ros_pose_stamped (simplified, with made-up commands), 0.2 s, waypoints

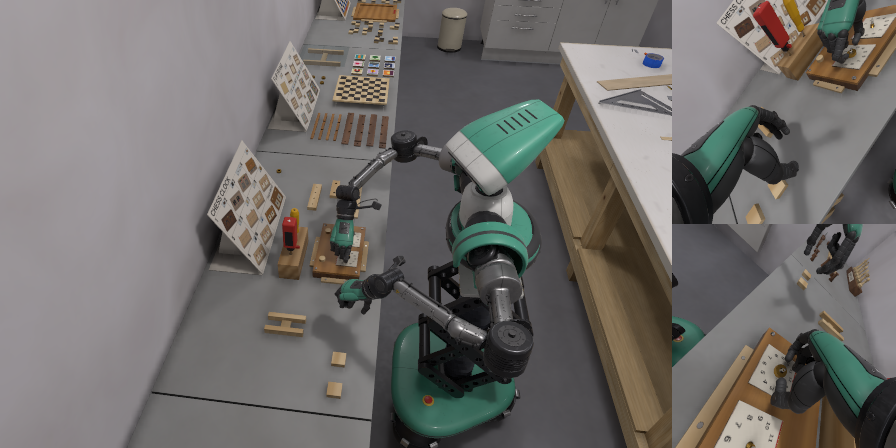R 445 -3 918, 1 -1 -100, 0 100 -1, 17, tips 17 25 106, 17 69 108, 7 44 75, -10 40 66, -22 39 60. L 391 267 994, 0 0 -100, -91 42 0, 44, tips 15 -17 124, 24 -77 125, 7 -77 125, -10 -40 66, -21 -39 59. Base. Camera 334 1166 2155, 9 -73 -68, -99 -13 1
right_pose: {position: {x: 0.4451, y: -0.0034, z: 0.9176}, orientation: {x: 0.001, y: 1.000, z: -0.007, w: 0.007}}
right_gripper: {position: 0.0167}
right_thumb: {thumb_x: 0.0168, thumb_y: 0.0248, thumb_z: 0.1063}
right_index: {index_x: 0.0172, index_y: 0.0690, index_z: 0.1079}
right_middle: {middle_x: 0.0065, middle_y: 0.0438, middle_z: 0.0747}
right_ring: {ring_x: -0.0098, ring_y: 0.0400, ring_z: 0.0658}
right_little: {little_x: -0.0217, little_y: 0.0393, little_z: 0.0595}
left_pose: {position: {x: 0.3912, y: 0.2668, z: 0.9941}, orientation: {x: -0.537, y: 0.844, z: 0.000, w: 0.002}}
left_gripper: {position: 0.0445}
left_thumb: {thumb_x: 0.0149, thumb_y: -0.0172, thumb_z: 0.1242}
left_index: {index_x: 0.0238, index_y: -0.0765, index_z: 0.1252}
left_middle: {middle_x: 0.0066, middle_y: -0.0767, middle_z: 0.1251}
left_ring: {ring_x: -0.0100, ring_y: -0.0403, ring_z: 0.0658}
left_little: {little_x: -0.0215, little_y: -0.0387, little_z: 0.0595}
base: {forward: 0.0000, left: 0.0000, turn_left: 0.000}

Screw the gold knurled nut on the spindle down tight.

right_pose: {position: {x: 0.4441, y: -0.0015, z: 0.9144}, orientation: {x: -0.235, y: 0.972, z: -0.006, w: 0.004}}
right_gripper: {position: 0.0169}
right_thumb: {thumb_x: 0.0166, thumb_y: 0.0244, thumb_z: 0.1070}
right_middle: {middle_x: 0.0065, middle_y: 0.0434, middle_z: 0.0744}
right_ring: {ring_x: -0.0099, ring_y: 0.0399, ring_z: 0.0658}
right_little: {little_x: -0.0214, little_y: 0.0393, little_z: 0.0591}
left_pose: {position: {x: 0.3914, y: 0.2670, z: 0.9938}, orientation: {x: -0.537, y: 0.844, z: 0.000, w: 0.001}}
left_gripper: {position: 0.0443}
left_thumb: {thumb_x: 0.0150, thumb_y: -0.0178, thumb_z: 0.1243}
left_index: {index_x: 0.0237, index_y: -0.0757, index_z: 0.1251}
left_ring: {ring_x: -0.0100, ring_y: -0.0404, ring_z: 0.0654}
left_little: {little_x: -0.0213, little_y: -0.0386, little_z: 0.0595}
base: {forward: 0.0001, left: -0.0002, turn_left: 0.000}
